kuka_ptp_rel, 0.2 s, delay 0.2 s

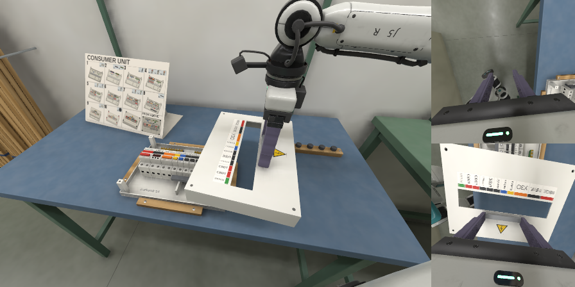R joints 119 53 -105 109 -71 93 -2, 417 -243 178, -1 0 -100, 84 -55 0, 100. L joints 106 77 -87 119 102 -104 -69, 360 352 163, 0 0 -100, 92 -38 0, 55. Torso joints 347. Base. Camera 150 -26 473, 71 -23 -67, -30 -95 0

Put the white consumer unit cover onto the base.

R: PTP_REL {A1 -2.15, A2 -5.89, A3 1.28, A4 -6.10, A5 0.14, A6 0.00, A7 -12.62}
R: GRIP(89.5)
L: PTP_REL {A1 0.11, A2 -0.02, A3 0.08, A4 -0.03, A5 0.11, A6 -0.14, A7 0.01}
SET_torso({t1 -0.9})
